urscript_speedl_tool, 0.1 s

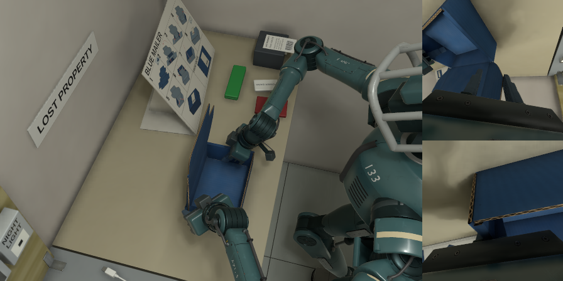R 49 1126 774, -45 89 12, -25 0 -97, 9. L -41 1006 530, -40 74 54, -81 0 -59, 45. Base. Camera 1150, 0 80 60, 100 0 0

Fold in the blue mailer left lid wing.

speedl(in_tool([0.000, 0.000, 0.000, 0.00, 0.00, 0.00]), a=5) # right
rq_move(240) # right
speedl(in_tool([0.020, -0.134, 0.005, 0.00, 0.00, 0.00]), a=5) # left
rq_move(152) # left
set_base([0.000, 0.000, 0.00])
